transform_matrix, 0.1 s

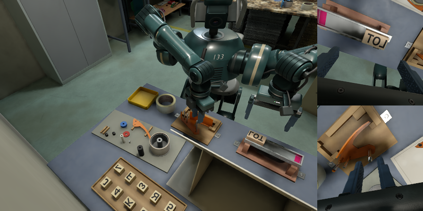R 384 78 951, -1 1 -100, 56 83 0, 26. L 352 301 1009, 0 0 -100, 0 -100 0, 110. Base. Camera 869 229 1513, -59 -40 -70, -49 87 -7
right matrix: -0.826 0.563 -0.006 0.384 0.563 0.826 0.006 0.078 0.008 0.002 -1.000 0.951; gripper: 0.026
left matrix: 1.000 0.001 0.001 0.352 0.001 -1.000 0.001 0.301 0.001 -0.001 -1.000 1.009; gripper: 0.110
base: 0.000 0.000 0.000

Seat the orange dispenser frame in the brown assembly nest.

right matrix: -0.827 0.562 -0.007 0.384 0.562 0.827 0.006 0.078 0.009 0.001 -1.000 0.928
left matrix: 1.000 0.001 0.000 0.352 0.001 -1.000 0.000 0.301 0.000 0.000 -1.000 1.009
